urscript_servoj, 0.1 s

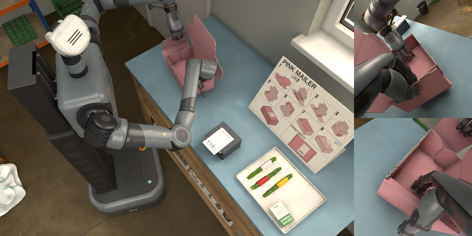R joints 56 18 -58 85 71 -75 -36, 517 99 28, 5 -18 -98, -20 96 -19, 81, tips 17 -2 124, 28 98 124, 6 94 125, -17 95 121. L joints 6 80 -1 110 111 -80 -58, 463 362 139, -2 5 -100, -19 98 5, 0, tips 17 -38 123, 24 -52 123, 6 -52 125, -13 -52 123. Torso joints 566. Base. Camera 279 -788 1288, 6 51 -86, 97 -24 -7
servoj([0.9767, 0.3186, -1.0109, 1.4823, 1.2453, -1.3051, -0.6221]) # right
rq_move(40) # right
set_thumb([0.017, -0.002, 0.124]) # right
set_index([0.028, 0.098, 0.124]) # right
set_middle([0.006, 0.094, 0.125]) # right
set_ring([-0.017, 0.095, 0.121]) # right
servoj([0.1012, 1.3972, -0.0106, 1.9166, 1.9410, -1.3920, -1.0065]) # left
rq_move(255) # left
set_thumb([0.017, -0.038, 0.123]) # left
set_index([0.024, -0.052, 0.123]) # left
set_middle([0.006, -0.052, 0.125]) # left
set_ring([-0.013, -0.052, 0.123]) # left
set_torso([0.566])
set_base([0.000, 0.000, 0.0000])

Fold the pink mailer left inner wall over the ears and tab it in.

servoj([0.9821, 0.3056, -1.0288, 1.4573, 1.2370, -1.3090, -0.6217]) # right
rq_move(32) # right
set_index([0.028, 0.093, 0.125]) # right
set_middle([0.006, 0.104, 0.125]) # right
servoj([0.2345, 1.3906, -0.1256, 1.9949, 1.8571, -1.3853, -0.8533]) # left
set_thumb([0.020, -0.060, 0.113]) # left
set_index([0.023, -0.043, 0.119]) # left
set_middle([0.006, -0.045, 0.121]) # left
set_ring([-0.012, -0.045, 0.119]) # left
set_base([0.000, 0.000, -0.0001])
